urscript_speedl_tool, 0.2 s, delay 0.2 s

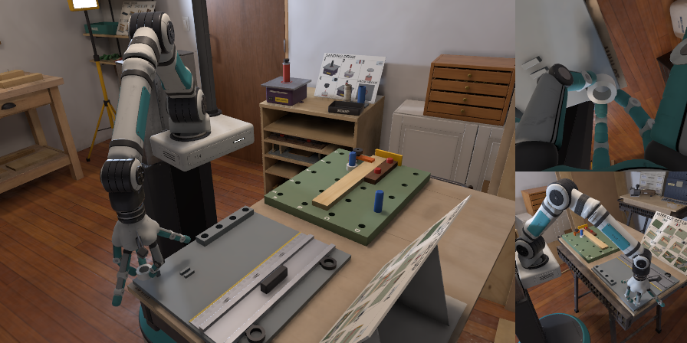R -299 611 707, 0 100 0, -87 0 48, 33, tips 0 -23 146, 117 -38 125, 15 21 147, -14 20 147, -117 -38 125. Base. Camera 1523, -2 46 89, 100 5 0

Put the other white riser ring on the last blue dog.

speedl(in_tool([-0.008, -0.008, -0.072, 0.01, 0.02, -0.07]), a=5)
rq_move(226)
set_thumb([0.000, 0.000, 0.000])
set_index([0.000, 0.000, 0.000])
set_middle([0.000, 0.000, 0.000])
set_ring([0.000, 0.000, 0.000])
set_little([0.000, 0.000, 0.000])
set_base([0.000, 0.000, 0.00])
